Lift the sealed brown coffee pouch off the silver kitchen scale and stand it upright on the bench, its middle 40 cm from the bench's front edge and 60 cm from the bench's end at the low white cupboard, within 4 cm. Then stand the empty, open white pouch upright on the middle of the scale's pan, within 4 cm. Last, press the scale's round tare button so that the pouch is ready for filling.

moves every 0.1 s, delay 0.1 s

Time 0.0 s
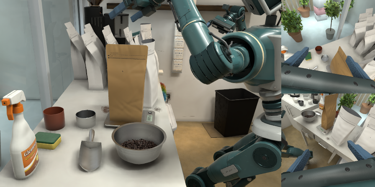C521 R591541569429556456433468567110e667570620 L487514475427554541556513582110e548533399

hold
R500499500
R500497500e500497500 L500501500e504497498
R500494500e500494500 Le507493496
R500490500e500490500 Le510489494
R500487500e500487500 Le512487493
R500485500e501485500 Le513485493
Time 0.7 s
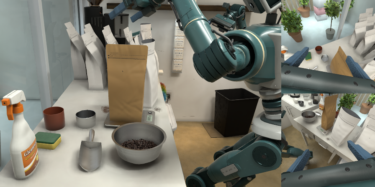C521 R591537569429556456433468567110e667566620 L487514475427554541556513582110e551529397

R500483500e501483500 L500501500e515483493
R500481500e500481500 Le515481493
R500479500e500480500 Le514481494
R500478500e500478500 Le514480494
R500478500e500478500 Le513479495
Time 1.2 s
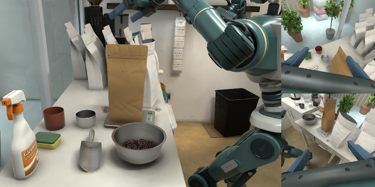C521 R591527569429556456433468567110e667556620 L487514475427554541556513582110e559519394

R500478500e500478500 Le513479495
R500479500e500479500 Le512478496
R500480500e501480500 L500500500e510479496
R500482500e501482499 Le509481497
R500484500e501484499 Le507483498
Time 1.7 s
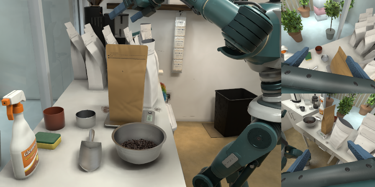C521 R591516569429556456433468567110e667545620 L487514475427554541556513582110e564509392

R500487500e500487500 Le506486498
R500490500e500489500 L500499500e504490499
R500493500e500492500 Le502493499
R500495500
R500498500
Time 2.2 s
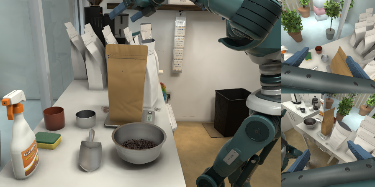C521 R591511569429556456433468567110e667540620 L487514475427554541556513582110e566504391

hold
hold
L500502504500498498460
L500505508500496495460
L500510514499492492460
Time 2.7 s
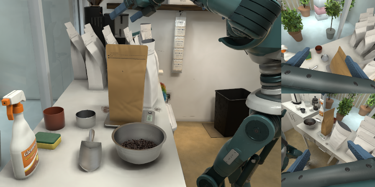C521 R591511569429556457433468567110e667540620 L487515477427557539554511583096e563503392

L500513519499490489468
L501516523499488487500
L501517524499486486500
L501517525498486486500
L501517525498486486500
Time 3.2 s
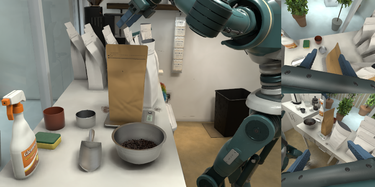C521 R591511569429556457433468567110e667540620 L488523488435573522536503593064e537508406

L502518525499486486500
L502517524499486486500
L503516523498487487500e469519547
L503515522498488488500e477511541
L502511517499491491500e486504528
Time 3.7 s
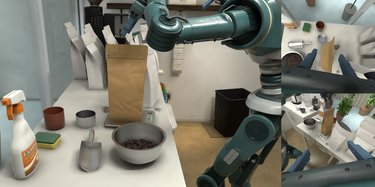C521 R591511569429556457433468567110e667540620 L489531500451587506513500599064e518519430

L502507511499494494500e492500517
L501503505500497497500e497499507
hold
hold
L500500500
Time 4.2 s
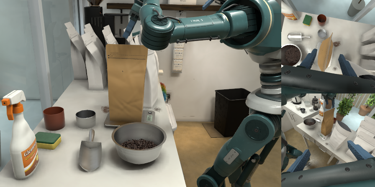C521 R591511569429556457433468567110e667540620 L489533503456590503507500600064e516520435

L500501500500500500476
L500506501
L499512501e502499495
L499520501e504497490
L499526501
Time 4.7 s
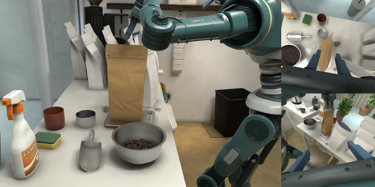C521 R591511569429556456433468567110e667540620 L489538504456590503507500600040e517519433

L499528501
L499527501500500500460
L498521501
L499516500
L499509500
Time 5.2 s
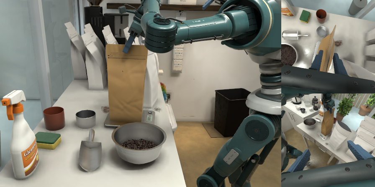C521 R591511569429556456433468567110e667540620 L489550504456590503507500600021e518521430

hold
hold
hold
hold
hold
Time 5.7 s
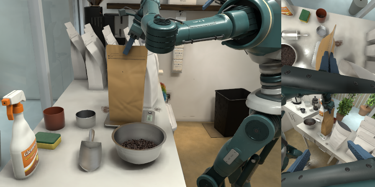C521 R591511569429556456433468567110e667540620 L488551504456590503507500600002e519521430

hold
hold
L500491500
L500481500
L499470501
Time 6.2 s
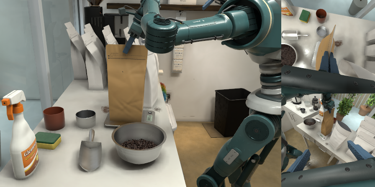C521 R591511569429556456433468567110e667540620 L488548504456590503507500600002e518521431

L497463502500500500500
L495466505
L493471507500501500500e493491515
L487484511e494490513
L482492514500502501500
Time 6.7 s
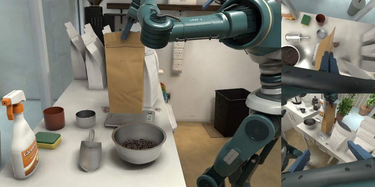C521 R591511569429556456433468567110e667540620 L484535507457590503508500600002e515518437

L478498518500502501500
L474497521501502501500
L470496524501503501500
L466496526501503501500
L463496529501503501500
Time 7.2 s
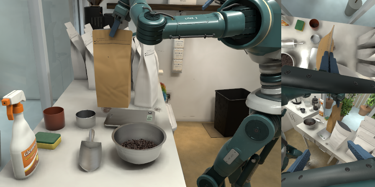C521 R591511569429556457433468567110e667540620 L470535519458591505513500599002e511518450

L461497531500503501500
L461497531500504502500
L462496530501504502500
L466495528501503502500
L470496525501503502500
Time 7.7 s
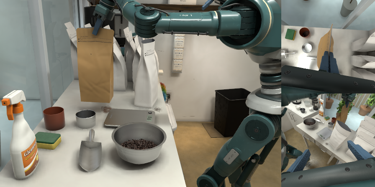C521 R591511569429556457433468567110e667540620 L450536534459591507518500598002e510514471

L475500521501503502500
L478505518
L483512514501502502500
L487516511
L491514507500501501500
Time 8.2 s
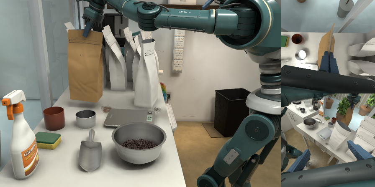C521 R591511569429556457433468567110e667540620 L439542543458590509522500598002e512512485

L495510505
L498503503
hold
hold
hold
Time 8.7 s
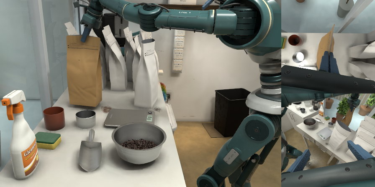C521 R591511569429556456433468567110e667540620 L437546544458590509522500598002e513513488

hold
hold
L502495500
L502494501
hold
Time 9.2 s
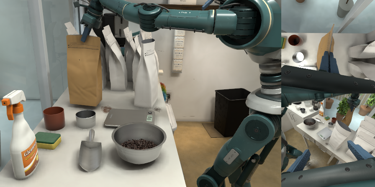C521 R591511569429556456433468567110e667540620 L437545544458590509522500598002e513513487

hold
hold
hold
hold
hold
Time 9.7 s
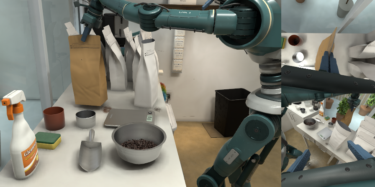C521 R591511569429556456433468567110e667540620 L437545544458590509522500598002e513513488

hold
hold
hold
hold
hold
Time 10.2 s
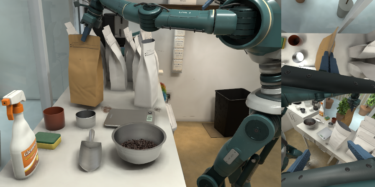C521 R591511569429556456433468567110e667540620 L437545544458590509522500598002e513513488

L502501499
L502507499501501501500
L501511499
L501512499
L501510500
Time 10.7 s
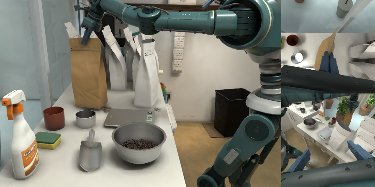C521 R591511569429556456433468567110e667540620 L437550544457590510523500597002e512516485

L501509500
L501508499
L501509499
L501506499
hold
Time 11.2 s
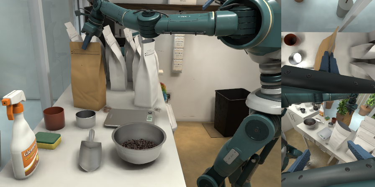C521 R591511569429556456433468567110e667540620 L437555544457590511523499597002e512519484

hold
hold
hold
L501497500
hold
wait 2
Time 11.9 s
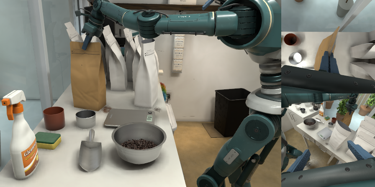C521 R591511569429556456433468567110e667540620 L438555544457590510523500597002e512519484

L499501500500500500528
hold
hold
hold
hold
hold
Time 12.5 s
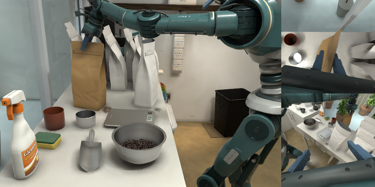C521 R591511569429556456433468567110e667540620 L437555544457590510523500597030e512519484

hold
hold
hold
hold
L500501500
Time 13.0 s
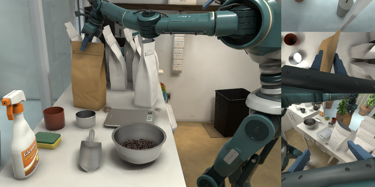C521 R591511569429556456433468567110e667540620 L437555544457590510523500597030e512519484

hold
L500501500
hold
hold
hold
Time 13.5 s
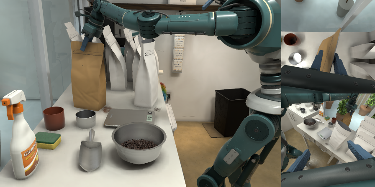C521 R591511569429556456433468567110e667540620 L437556544457590510523500597030e512519484

hold
hold
L503494499500500500540
L506486499500499500540
L512472498500499500540
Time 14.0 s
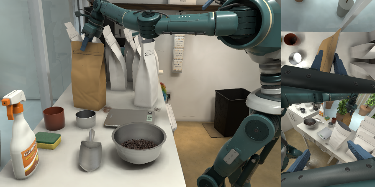C521 R591511569429556456433468567110e667540620 L438554544457590510523500597036e512518483

L517463497500500500540
L523463498499504500540
L527470500499507500540
L528482504500513500540
L526491506500517500534
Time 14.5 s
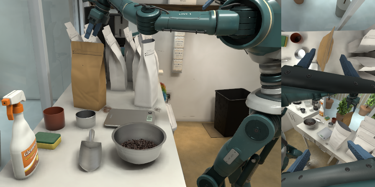C521 R591511569429556456433468567110e667540620 L449538543457590512529500596081e510515475

L525498506499519499500
L526500507500520499500
L527501508500520500500
L527501508500519500500
L528501508500519500500
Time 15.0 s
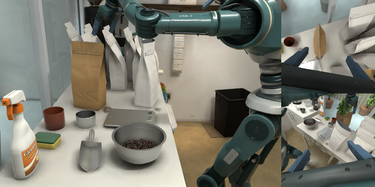C521 R591511569429556456433468567110e667540620 L463537547464590526560501580110e510517468

L527500508500519499500
L528500507499520499500
L528500507499520500500
L528501507500519500500
L528501507500519500500
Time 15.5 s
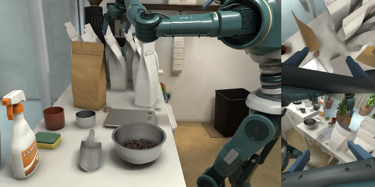C521 R591511569429556456433468567110e667540620 L477537550475590536584501555110e510519464

L528501507500519499500
L527500507500519499500
L528500507500520500500
L529500506500520500500
L528501506500519500500
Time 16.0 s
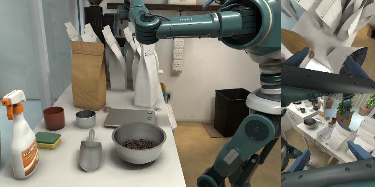C521 R591511569429556456433468567110e667540620 L492537554489590542597501523110e510521464

L528501506500519500500
L528501506500519500500
L528500506500519499500
L526500505499518500500
L524501505499517500500
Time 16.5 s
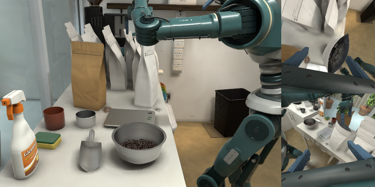C521 R591511569429556456433468567110e667540620 L506537557504590543599500489110e510522466

L519501504500513500500
L512500502500508499500
L506500501500504500500
hold
hold
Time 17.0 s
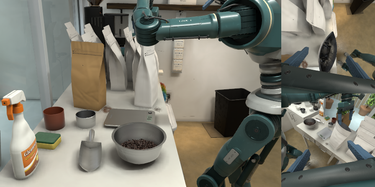C521 R591511569429556456433468567110e667540620 L513538558511590541596501472110e510523468

hold
L500506500500500499482
L501512500
L501520500
L501526501
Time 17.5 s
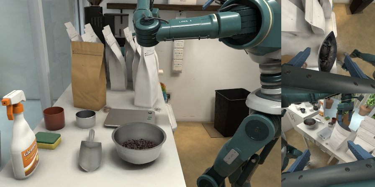C521 R591511569429556456433468567110e667540620 L514541558512590541596500472092e510525467

L501528502
L501525502500500500460
L501520501500500500460
L501515501500500500460
L500508501500500500460
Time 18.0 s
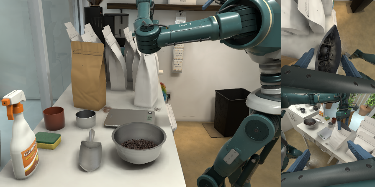C521 R591511569429556456433468567110e667540620 L514553559512590541596500472070e511530465

L500503500500500500460
L500500500500500500490
L500500500500500500490
L500500500500500500490
L500500500500500500490
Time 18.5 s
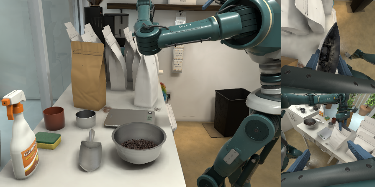C521 R591511569429556456433468567110e667540620 L514555559512590541596500472040e511530465

L500500500500500500490
L500500500500500500490
L500500500500500500490
L500500500500500500490
L500500500500500500491
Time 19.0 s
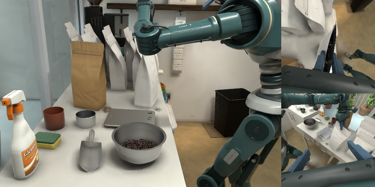C521 R591511569429556456433468567110e667540620 L514555559512590541596500472015e511530465

L500500500500500500493
L500500500500500500495
hold
hold
hold
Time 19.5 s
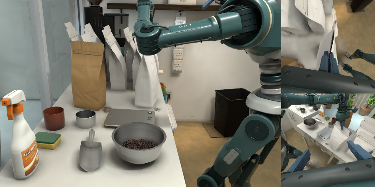C521 R591511569429556456433468567110e667540620 L514555559512590541596500472003e511530465

hold
hold
L499491499
L499482498
L498473495501498500500
L497471492500497499500
